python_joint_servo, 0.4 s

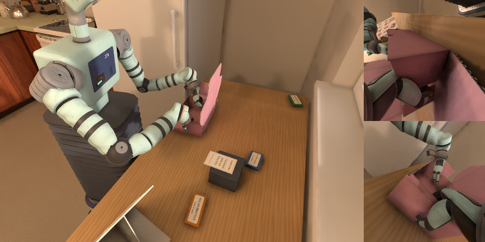R joints 55 26 -58 91 80 -63 1, 449 48 815, 2 5 -100, 21 98 5, 17, tips 13 27 103, 18 55 104, 4 57 104. L joints 14 13 14 102 78 -92 -84, 502 265 808, 70 7 -71, 1 99 10, 0, tips 15 -33 101, 17 -43 102, 4 -45 102. Torso joints 247. Base. Camera 621 -710 1497, -20 75 -63, 97 24 -2
right.servo_j([0.952, 0.460, -1.013, 1.583, 1.400, -1.095, 0.022])
right.gripper.move(0.017)
right.move_thumb(0.013, 0.027, 0.103)
right.move_index(0.018, 0.055, 0.104)
right.move_middle(0.004, 0.057, 0.104)
left.servo_j([0.241, 0.224, 0.241, 1.787, 1.357, -1.610, -1.473])
left.gripper.move(0.000)
left.move_thumb(0.015, -0.033, 0.101)
left.move_index(0.017, -0.043, 0.102)
left.move_middle(0.004, -0.045, 0.102)
torso.move(0.247)
base.move(0.000, 0.000, 0.000)

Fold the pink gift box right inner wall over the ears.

right.servo_j([1.000, 0.432, -1.051, 1.526, 1.437, -1.164, 0.035])
right.gripper.move(0.001)
right.move_thumb(0.014, 0.043, 0.097)
right.move_index(0.017, 0.042, 0.100)
right.move_middle(0.004, 0.050, 0.103)
left.servo_j([0.240, 0.214, 0.247, 1.771, 1.352, -1.587, -1.511])
left.move_thumb(0.018, -0.050, 0.093)
left.move_index(0.016, -0.030, 0.095)
left.move_middle(0.004, -0.043, 0.100)
